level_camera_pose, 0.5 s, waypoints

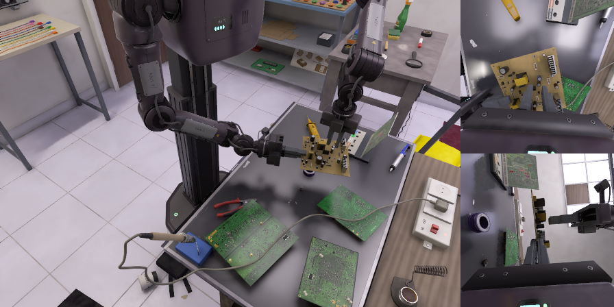R 252 713 731, 97 -2 -24, -2 -100 1, 2. L 348 661 735, 2 100 0, 84 -2 -54, 18. Base. Camera 847, 0 70 72, 100 0 0
R563678433597498476498400501002 L587665434502600500584498446018 B500500500

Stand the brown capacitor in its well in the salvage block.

R563678433597497476497400501000 L588671434501600499584499446018
